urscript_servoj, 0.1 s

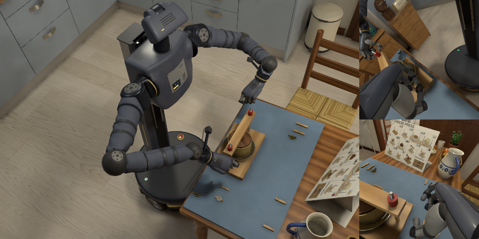R joints 106 65 -124 125 56 -31 80, 472 -161 946, -8 45 -89, 99 14 -2, 25, tips 16 19 108, 16 76 109, 6 44 74, -10 40 66, -21 39 59. L joints 28 53 -27 117 97 -91 -59, 378 205 922, 0 -2 -100, 26 96 -1, 9, tips 18 -30 106, 18 -64 107, 6 -45 64, -10 -41 58, -22 -41 52. Torso joints 692. Base. Camera 842 -858 2295, -40 46 -79, 81 57 -8
servoj([1.8424, 1.1313, -2.1693, 2.1899, 0.9745, -0.5397, 1.4015]) # right
rq_move(188) # right
set_thumb([0.016, 0.019, 0.108]) # right
set_index([0.016, 0.076, 0.109]) # right
set_middle([0.006, 0.044, 0.074]) # right
set_ring([-0.010, 0.040, 0.066]) # right
set_little([-0.021, 0.039, 0.059]) # right
servoj([0.4910, 0.9176, -0.4653, 2.0500, 1.6854, -1.5909, -1.0231]) # left
rq_move(230) # left
set_thumb([0.018, -0.030, 0.106]) # left
set_index([0.018, -0.064, 0.107]) # left
set_middle([0.006, -0.045, 0.064]) # left
set_ring([-0.010, -0.041, 0.058]) # left
set_little([-0.022, -0.041, 0.052]) # left
set_torso([0.692])
set_base([0.000, 0.000, 0.0000])

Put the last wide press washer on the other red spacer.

servoj([1.8117, 1.1227, -2.1875, 2.1686, 0.8818, -0.5872, 1.4237]) # right
rq_move(205) # right
set_thumb([0.017, 0.022, 0.107]) # right
set_index([0.017, 0.069, 0.108]) # right
set_middle([0.006, 0.043, 0.074]) # right
set_ring([-0.010, 0.041, 0.066]) # right
set_little([-0.021, 0.039, 0.060]) # right
servoj([0.6369, 0.8523, -0.4843, 2.0375, 1.7108, -1.6525, -0.8822]) # left
rq_move(255) # left
set_thumb([0.018, -0.033, 0.105]) # left
set_index([0.018, -0.061, 0.106]) # left
set_little([-0.021, -0.041, 0.052]) # left
